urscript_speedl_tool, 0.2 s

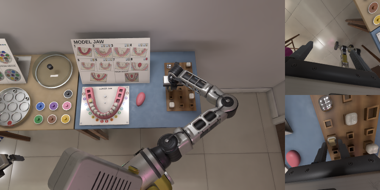R 157 1153 437, 0 100 0, 100 0 2, 33. L -591 948 -10, 0 100 0, 79 0 61, 110. Base. Camera 1207, -1 95 32, 100 1 0

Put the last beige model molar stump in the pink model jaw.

speedl(in_tool([0.000, 0.000, 0.041, 0.00, 0.00, 0.00]), a=5) # right
rq_move(179) # right
speedl(in_tool([0.000, 0.000, 0.000, 0.00, 0.00, 0.00]), a=5) # left
rq_move(0) # left
set_base([0.000, 0.000, 0.00])
